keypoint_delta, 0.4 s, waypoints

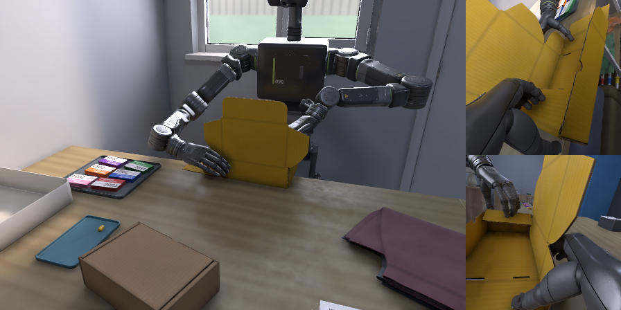R -52 493 1017, 64 76 11, 61 -42 -67, 87, tips 34 -3 124, 21 99 125, 4 100 125, -12 100 122, -28 100 105. L 199 447 1033, -9 98 -19, 91 16 38, 72, tips 15 -4 124, 21 -90 125, 4 -93 125, -12 -89 121, -28 -93 108. Base. Camera 1321, 0 40 92, 100 0 0

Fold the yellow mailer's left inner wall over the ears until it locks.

R500512504493506501504496494t480486496i501499501m500499500r500500500l500500499 L499506482465495489516507544t500483500i500519500m500518500r500519500l500518501 B500500500
